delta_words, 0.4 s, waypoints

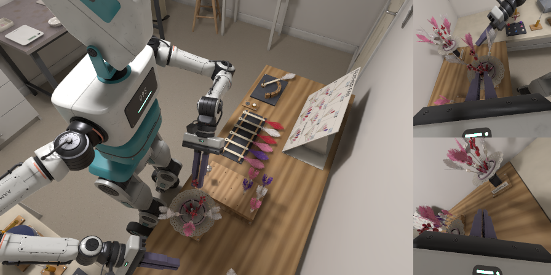R -107 870 128, 87 50 -6, -46 75 -48, 4. L -37 776 360, -15 72 -68, -93 14 35, 11. Base. Camera 1006, -1 82 58, 100 1 0

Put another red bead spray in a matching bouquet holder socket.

R right 0 open 3 L left 52 up 8 near 55 ccw 5 tipright 5 close 3 B500500500
